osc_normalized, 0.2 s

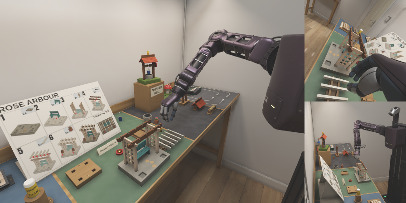R 438 -125 134, 0 13 -99, 67 74 9, 11, tips 13 28 104, 20 51 105, 5 51 105, -8 34 55, -18 33 50. Base. Camera 285 479 471, 33 -86 -38, -94 -35 -3

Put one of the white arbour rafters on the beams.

[-0.025, -0.060, -0.056, 0.003, -0.015, 0.094, 0.71, 0.000, 0.000, 0.000, 0.000, 0.000, 0.000, 0.000, 0.000, 0.000, 0.000, 0.000, 0.000, 0.000, 0.000, 0.000, 0.000, 0.000, 0.000]
